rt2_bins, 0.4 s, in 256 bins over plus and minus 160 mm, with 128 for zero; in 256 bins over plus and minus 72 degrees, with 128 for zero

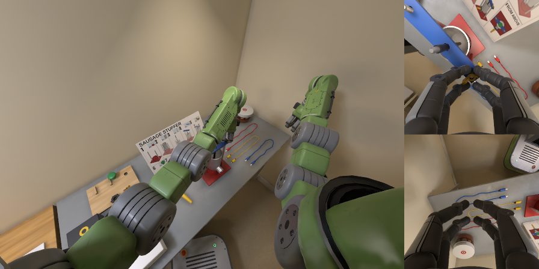R 541 -613 279, 0 0 -100, -32 95 0, 6, tips 18 -11 146, 18 11 147, -18 11 146, -18 -11 146. L 547 -230 259, 0 0 -100, 97 -25 0, 4, tips 18 10 147, 18 -9 146, -18 -10 147, -18 10 146. Base. Camera 113 -19 818, 65 -12 -75, -18 -98 0

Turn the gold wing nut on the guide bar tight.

0 128 128 128 128 128 128 242 128 128 128 128 128 128 128 128 128 128 128 128 128 128 142 128 129 126 247 129 128 128 128 128 128 128 128 128 128 128 128 128 128 128
